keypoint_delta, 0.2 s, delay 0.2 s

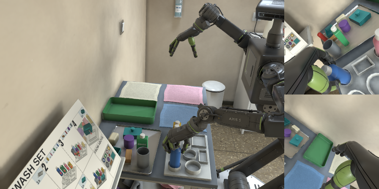R 206 425 1211, 0 100 0, -99 0 17, 96, tips 15 -12 123, 21 106 124, 4 106 125, -13 107 122, -28 104 102. L 146 708 837, -1 100 -1, 98 1 -18, 37, tips 16 -20 124, 24 -71 126, 6 -72 125, -10 -43 55, -22 -42 51. Base. Camera 818, 0 47 88, 100 -1 0

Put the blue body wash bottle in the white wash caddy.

R500500500 L500500500504501499495500501t500502500i500498500m500498500r500500500l501501501 B500500500
